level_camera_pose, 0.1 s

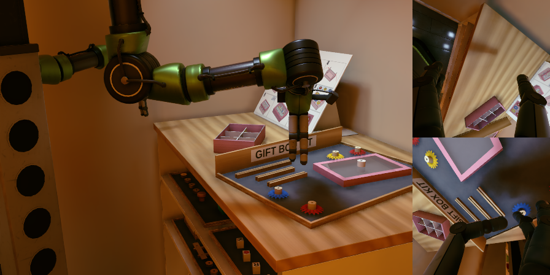R 204 298 987, 5 95 29, -14 30 -94, 36, tips 0 27 115, 12 95 135, -12 65 147. L -172 304 1514, 33 93 17, 74 -37 56, 126, tips 0 75 146, 12 -74 147, -12 -74 147. Base. Camera 413, -1 28 96, 100 3 0
R551574497505595529486530406036t500500500i500500500m500500500 L457576629533593517574463556126t500500500i500500500m500500500 B500500500

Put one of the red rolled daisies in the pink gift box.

R554579477504596529486529405036 L457576628533593517574463556126t500500499
